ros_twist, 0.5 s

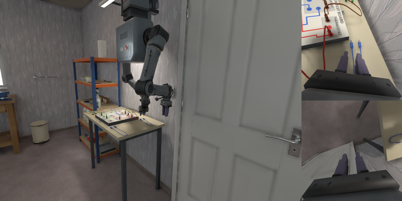R 218 -118 989, -4 3 -100, 4 100 3, 25. L 222 270 890, 19 61 -77, 95 -30 0, 25. Base. Camera -548 -1063 1355, 54 82 -20, 84 -55 2

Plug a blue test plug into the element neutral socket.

right_twist: {linear: {x: 0.000, y: 0.000, z: 0.000}, angular: {x: 0.00, y: 0.00, z: 0.00}}
right_gripper: {position: 0.025}
left_twist: {linear: {x: 0.007, y: 0.019, z: -0.016}, angular: {x: 0.01, y: -0.01, z: 0.03}}
left_gripper: {position: 0.025}
cmd_vel: {linear: {x: 0.000, y: 0.000}, angular: {z: 0.000}}
